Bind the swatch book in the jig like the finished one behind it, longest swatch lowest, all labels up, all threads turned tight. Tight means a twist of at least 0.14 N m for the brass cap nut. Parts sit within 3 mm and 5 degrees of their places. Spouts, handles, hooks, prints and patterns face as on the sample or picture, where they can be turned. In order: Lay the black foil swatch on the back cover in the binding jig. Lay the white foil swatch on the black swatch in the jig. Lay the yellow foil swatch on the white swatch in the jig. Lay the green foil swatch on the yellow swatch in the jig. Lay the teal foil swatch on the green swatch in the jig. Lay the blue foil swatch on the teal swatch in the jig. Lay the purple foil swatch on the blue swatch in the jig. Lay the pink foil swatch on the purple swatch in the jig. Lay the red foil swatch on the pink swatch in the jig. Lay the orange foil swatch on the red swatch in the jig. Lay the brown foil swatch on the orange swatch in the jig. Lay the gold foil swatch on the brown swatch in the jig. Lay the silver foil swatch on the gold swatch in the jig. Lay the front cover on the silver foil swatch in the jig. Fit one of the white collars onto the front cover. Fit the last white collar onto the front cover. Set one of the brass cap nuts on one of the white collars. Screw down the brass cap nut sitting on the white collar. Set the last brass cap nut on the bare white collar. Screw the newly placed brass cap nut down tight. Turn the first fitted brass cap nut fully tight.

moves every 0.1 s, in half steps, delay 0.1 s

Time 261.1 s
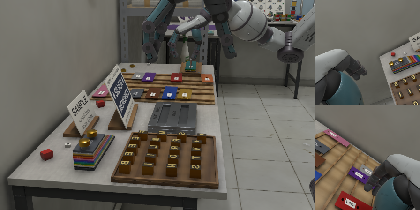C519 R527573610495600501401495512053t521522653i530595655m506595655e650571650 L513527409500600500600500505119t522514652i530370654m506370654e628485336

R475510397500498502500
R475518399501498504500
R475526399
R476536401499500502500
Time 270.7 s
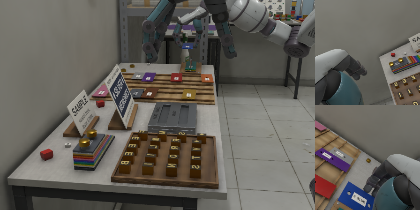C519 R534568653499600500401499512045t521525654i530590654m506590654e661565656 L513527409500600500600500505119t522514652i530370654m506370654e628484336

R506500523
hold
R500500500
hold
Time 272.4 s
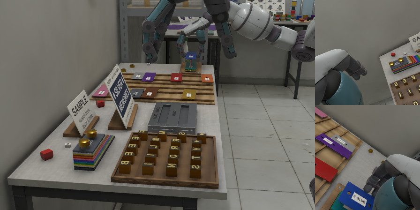C519 R538580656500600502401499511045t521525653i530590654m506590654e668570652 L513527409500600500600500505119t522514652i530370654m506370654e628485336

hold
hold
R502500501
R502502501
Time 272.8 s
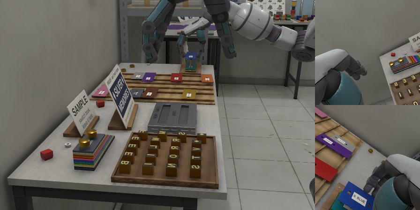C519 R538580656500600502401499511045t521525653i530590654m506590654e668570652 L513527409500600500600500505119t522514652i530370654m506370654e628485336

R500504502
R500508500
R500514500
R500522500
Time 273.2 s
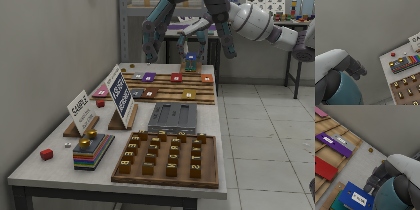C519 R538582656500600502401499511045t521525653i530590654m506590654e668570652 L513527409500600500600500505119t522514652i530370654m506370654e628485336

R500528500
R500532500
R500530500
R500528500
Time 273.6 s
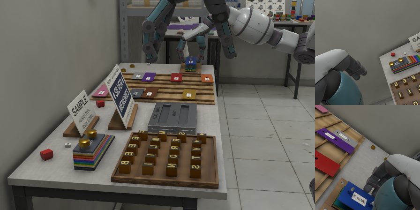C519 R538588656500600502401499511045t521525653i530590654m506590654e670572650 L513527409500600500600500505119t522514652i530370654m506370654e628485336

R500524500t500502500i500499500
Rt500501500m500499500
R500504500t500499500i500501500m500501500
hold
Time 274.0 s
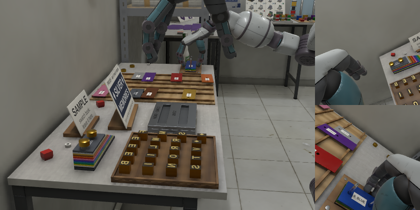C519 R538591656500600502401499511045t521525653i530591654m506590655e671574649 L513527409500600500600500505119t522514652i530370654m506370654e628485336

Rt500499500i500501500m500501500
Rt500499500i500501500m500502500
Rt500497500i500504500m500504500
Rt500496500m500504500
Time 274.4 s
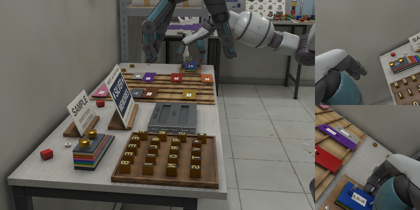C519 R538591656500600502401499511048t521524653i530592654m506592655e671574649 L513527409500600500600500505119t522514652i530370654m506370654e628485336

hold
hold
hold
hold
R500482500
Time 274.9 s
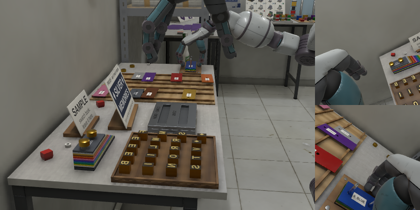C519 R538591656500600502401499511055t521520653i530595654m506596655e671574649 L513527409500600500600500505119t522514652i530370654m506370654e628485336

R500460498
R495432497
R485420491t500501500i500499500m500499500e462474522
R459428475e438480515
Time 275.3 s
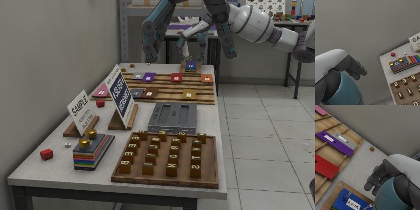C519 R538581655499600502401499511055t521520653i530595654m506596655e669571651 L513527409500600500600500505119t522514652i530370654m506370654e628485336

R432450457499500502500
R415476447
R410496442499498504500
R407506440
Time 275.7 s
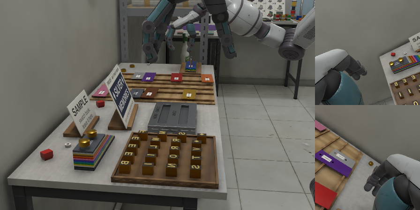C519 R523573646499600502401499511053t521521653i530595654m506595655e653568653 L513527409500600500600500505119t522514652i530370654m506370654e628485336

R410510442499498506500
R410518442
R410528444499500506500
R412536445499500506500
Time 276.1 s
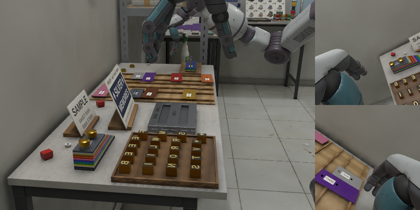C519 R503576634496600501401496510053t521521653i530595654m506595655e634571646 L513527409500600500600500505119t522514652i530370654m506370654e628485336

R417544446499498506500
R422546451499498506500
R432542457
R449534467
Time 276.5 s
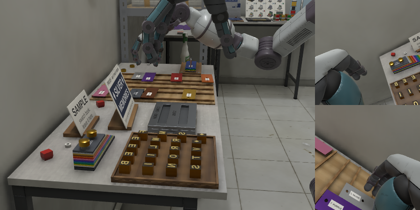C519 R486584623493600501401493510053t521521653i530595654m506595655e620575636 L513527409500600500600500505119t522514652i530370654m506370654e628485336

R466524477
R483514490
hold
hold
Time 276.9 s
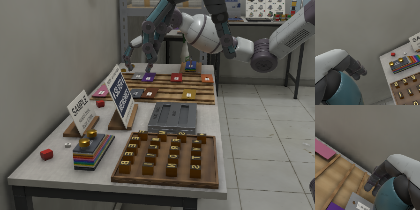C519 R480588619492600501401492509053t521521653i530595654m506595655e614576631 L513527409500600500600500505119t522514652i530370654m506370654e628484336

hold
R500502500
R500506500
R502508500
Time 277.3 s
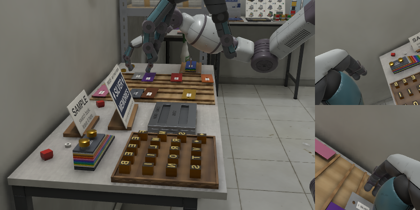C519 R480589619492600501401492510053t521521653i530595654m506595655e615576631 L513527409500600500600500505119t522514652i530370654m506370654e628484336

R504510499
R504510499
R502510500
R500508500
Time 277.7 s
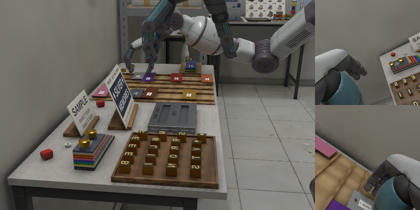C519 R480591619492600501401492510053t521521653i530595654m506595655e616577631 L513527409500600500600500505119t522514652i530370654m506370654e628484336

R498506500
R500506500
R500506500
R500506500
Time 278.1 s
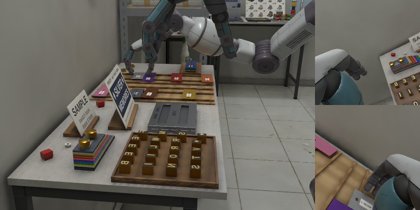C519 R480592619492600501401492510053t521521653i530595654m506595655e616578630 L513527409500600500600500505119t522514652i530370654m506370654e628484336

R500504500
R500504500
R500500500
Rt501500500
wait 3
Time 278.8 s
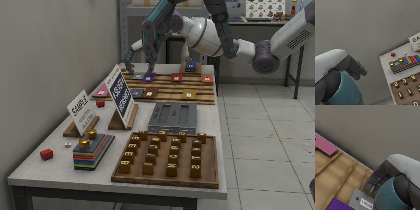C519 R480593619492600501401492510053t522521653i530595654m506595655e616578630 L513527409500600500600500505119t522514652i530370654m506370654e628484336

hold
R500502500
R502504500
R508504500
R516504498
R520504499t499499500
R522504499
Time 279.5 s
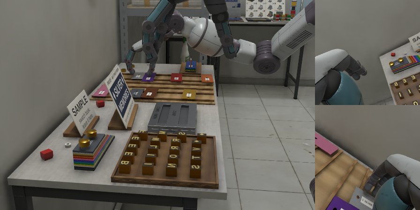C519 R482593618492600501401492510052t522522653i530595654m506595655e618578631 L513527409500600500600500505119t522514652i530370654m506370654e628484336

R522504497
R519504495t500498501
R514504497
R508504500t500497501
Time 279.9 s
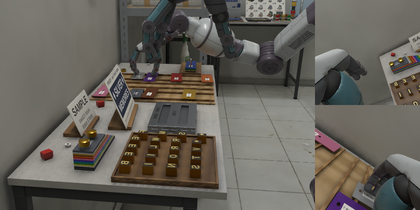C519 R486593618492600501401492510051t521523653i530595654m506595655e621579632 L513527409500600500600500505119t522514652i530370654m506370654e628484336

R504498501
R504490501t500499500i500499500m500499500
R517488502499498496500t500501500
R534492504498498492500
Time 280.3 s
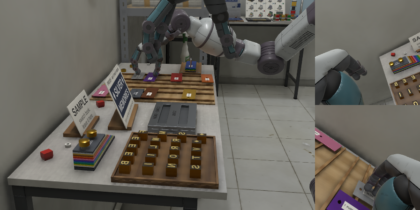C519 R488592618492600501401492510053t521521654i530594654m506595655e622579632 L513527409500600500600500505119t522514652i530370654m506370654e628484336

R540496505500500490500
R536496504500500492500
R521498501
R508500500
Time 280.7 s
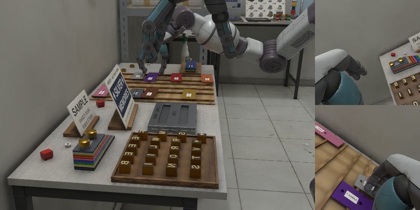C519 R495590619498600500400498509051t521522654i530594654m506594655e626578636 L513527409500600500600500505119t522514652i530370654m506370654e628484336

R500500500500500498500
R498500500
Rt500499500i500501501m500501500
R487500499500502502500
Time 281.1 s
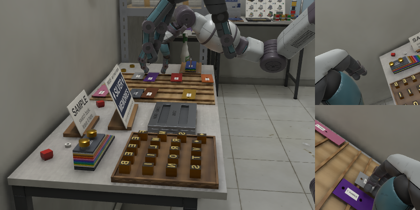C519 R496590619499600500400499509051t521522654i530594654m506594655e626578636 L513527409500600500600500505119t522514652i530370654m506370654e628484336

R471496499501504504500
R452494499499506506500
R442494500500508508500
R452496499502508508500
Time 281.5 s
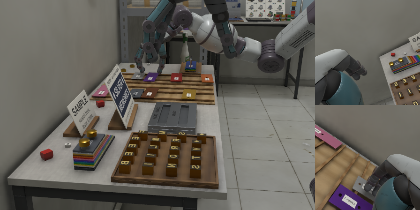C519 R490590619496600500401496511053t521521654i530595655m506595655e622578634 L513527409500600500600500505119t522514652i530370654m506370654e628484336

R467496500
R485498499501502504500
hold
hold
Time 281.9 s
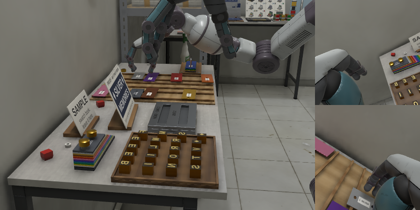C519 R483589619493600501401493515053t521521654i530595655m506595655e617578631 L513527409500600500600500505119t522514652i530370654m506370654e628484336

hold
hold
R500504500
R500508500
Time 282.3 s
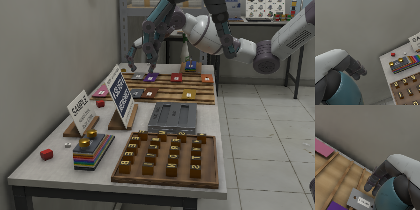C519 R483589619492600501401492515053t521521654i530595655m506595655e617578631 L513527409500600500600500505119t522514652i530370654m506370654e628484336

R500510500
R500510500
R500508500
R500508500
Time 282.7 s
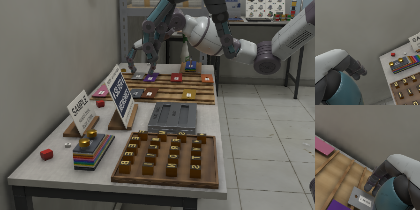C519 R483591619492600501401492515053t521521654i530595655m506595655e618579630 L513527409500600500600500505119t522514652i530370654m506370654e628484336

R500506500
R500506500
R500506500
R500506500
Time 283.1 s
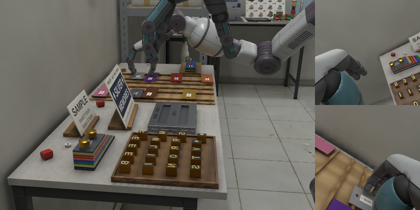C519 R483592619492600501401492515053t521521654i530595655m506595655e618579630 L513527409500600500600500505119t522514652i530370654m506370654e628484336

R500504500
R500500500
Rt501500499i500500499
hold
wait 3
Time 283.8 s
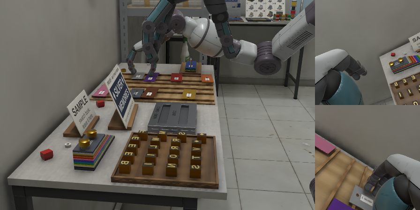C519 R483592619492600501401492515053t522521653i530595654m506595655e618579630 L513527409500600500600500505119t522514652i530370654m506370654e628484336

R500502500
R502504500
R510504500
R518504498t500500501
R520502497t499499501
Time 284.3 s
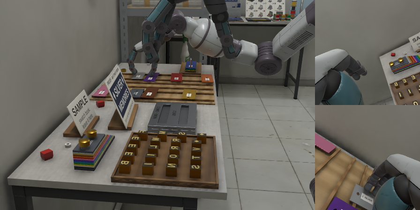C519 R484593619492600501401492515052t522523653i530595654m506595655e619579630 L513527409500600500600500505119t522514652i530370654m506370654e628484336

R517502496
R512504497
R506502499t500498500
R502496500
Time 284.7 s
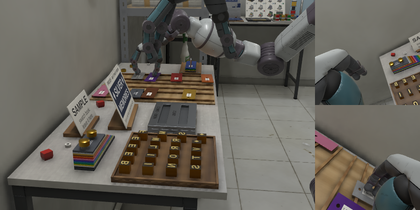C519 R487593618492600501401492515052t521523653i530595654m506595655e622580631 L513527409500600500600500505119t522514652i530370654m506370654e628484336

R504488499t500499500i500499500m500499500
R518486500499500496500t500503500
R533492502498500492500t500504500
R540496503498500490500t500501500
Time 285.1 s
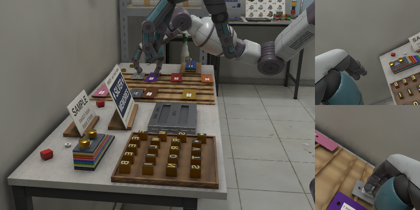C519 R490591618494600501401494515051t521523653i530594654m506594655e622580632 L513527409500600500600500505119t522514652i530370654m506370654e628484336

R535496502500500490500t500499500
R522498499
hold
hold
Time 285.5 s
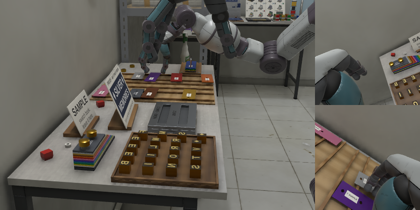C519 R496590618499600500401499515051t521523653i530594654m506594655e625579634 L513527409500600500600500505119t522514652i530370654m506370654e628484336

hold
R492498502498504500500
R486498501498506500500
R488506501
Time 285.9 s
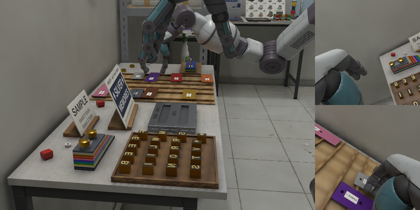C519 R495590618499600500401499517051t521523653i530594654m506594655e625579634 L513527409500600500600500505119t522514652i530370654m506370654e628484336

R496516499500502500500
R500518500
R500516500
R498510500
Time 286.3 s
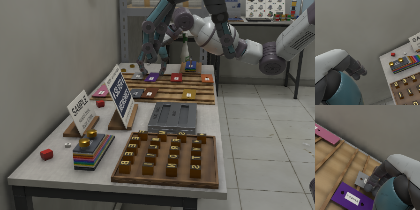C519 R494593618499600499402499519051t521523653i530594654m506594655e624580633 L513527409500600500600500505119t522514652i530370654m506370654e628484336

R498506500
R496506501
R496510501
R498514500
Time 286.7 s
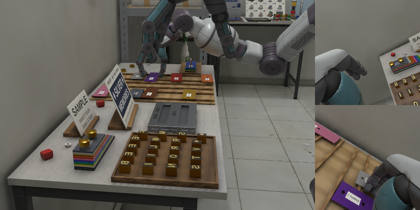C519 R494594618499600499402499519051t521523653i530594654m506594655e624580632 L513527409500600500600500505119t522514652i530370654m506370654e628484336

R500516500
hold
R500508500
hold
Rt500503500i500497500m500496500
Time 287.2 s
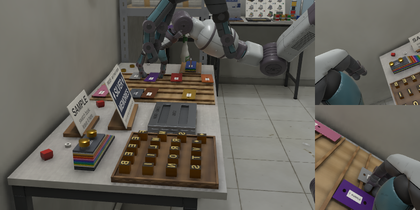C519 R494596618499600499402500519050t521523653i530594654m506593655e625581632 L513527409500600500600500505119t522514652i530370654m506370654e628484336

Rt500507500i500494500m500493500
Rt500510500i500491500m500490500
Rt500504500i500490500m500497500
Rt501503499i500501500m500500499
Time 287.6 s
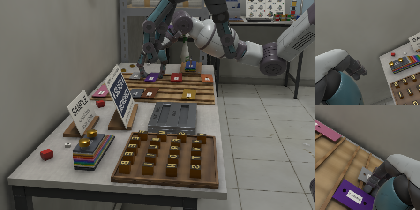C519 R494596618500600499402500519044t521524654i530589654m506589655e625581632 L513527409500600500600500505119t522514652i530370654m506370654e628484336

hold
R500506500
R500504500t501505500i500499500m500499500
R498502500m500498500
